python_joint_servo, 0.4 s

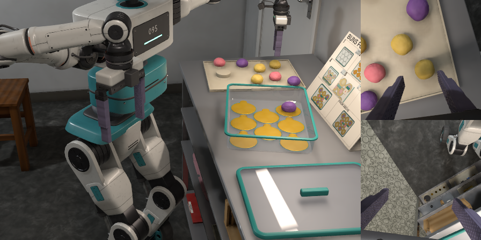R joints 2 109 19 116 -63 100 -148, 324 -391 271, 0 0 -100, 0 100 0, 128. L joints 91 92 -93 60 91 -89 -5, 304 725 93, 0 -1 -100, -45 89 -1, 67. Torso joints 336. Base. Camera 1018 -1239 901, -46 74 -49, 85 53 0
right.servo_j([0.039, 1.911, 0.340, 2.031, -1.092, 1.737, -2.587])
right.gripper.move(0.128)
left.servo_j([1.587, 1.603, -1.616, 1.043, 1.597, -1.552, -0.096])
left.gripper.move(0.067)
torso.move(0.336)
base.move(0.000, 0.000, 0.000)

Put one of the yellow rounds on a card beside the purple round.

left.servo_j([1.551, 1.596, -1.646, 1.011, 1.626, -1.492, -0.122])
